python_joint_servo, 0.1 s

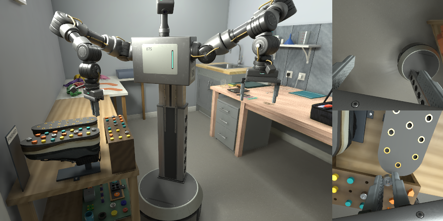R joints 117 25 -130 117 -55 10 -159, 475 -212 222, 1 1 -100, -41 -91 -1, 16. L joints -12 122 5 120 -66 23 130, 366 517 327, 0 0 -100, 0 -100 0, 110. Torso joints 802. Base. Camera 1236 421 569, -89 -31 -34, -33 95 -1
right.servo_j([2.042, 0.443, -2.261, 2.040, -0.960, 0.168, -2.783])
right.gripper.move(0.016)
left.servo_j([-0.205, 2.133, 0.092, 2.092, -1.157, 0.401, 2.263])
left.gripper.move(0.110)
torso.move(0.802)
base.move(0.000, 0.000, 0.000)

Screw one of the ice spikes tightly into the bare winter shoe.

right.servo_j([2.047, 0.497, -2.261, 2.037, -0.994, 0.178, -2.908])
right.gripper.move(0.000)
left.servo_j([-0.206, 2.131, 0.088, 2.085, -1.157, 0.401, 2.254])
